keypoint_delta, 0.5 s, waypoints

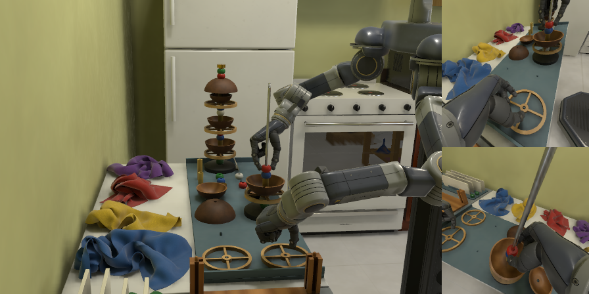R 136 441 1319, 6 91 -42, -99 0 -15, 13, tips 15 27 124, 15 65 125, 7 45 62, -10 43 56, -22 42 51. L 155 534 1040, 27 91 33, 78 0 -63, 22, tips 15 -21 124, 15 -72 125, 6 -43 74, -10 -40 66, -21 -39 59. Base. Camera 601, 0 28 96, 100 -1 0

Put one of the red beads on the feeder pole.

R500499500510501502490501499t500493500i500508500m500499506r500498504l500499504 L500500500503500497496500503t500500501i500500500m500499501r500500500l499500500
